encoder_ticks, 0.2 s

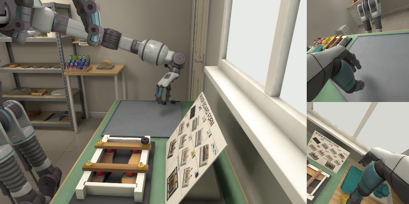R joints 74 94 -43 125 -96 75 -146, 498 -461 532, 0 0 -100, 100 0 0, 119, tips 21 -14 152, 30 130 154, 6 130 155. L joints 75 41 -80 54 113 -92 -119, 697 353 99, -1 -2 -100, 61 79 -2, 40, tips 22 -28 153, 34 -88 155, 9 -88 154. Torso joints 559. Base. Camera 699 -873 561, -5 93 -36, 100 5 -1
2888,3119,1558,3476,956,2907,386,119,21,-14,152,30,130,154,6,130,155,2904,2512,1135,2662,3334,998,697,40,22,-28,153,34,-88,155,9,-88,154,559,0,0,2048

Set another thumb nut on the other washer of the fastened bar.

2887,3118,1557,3475,956,2907,386,119,21,-14,152,30,130,154,6,130,155,2896,2520,1145,2584,3340,1005,676,40,22,-28,153,34,-89,155,9,-88,154,560,0,0,2048
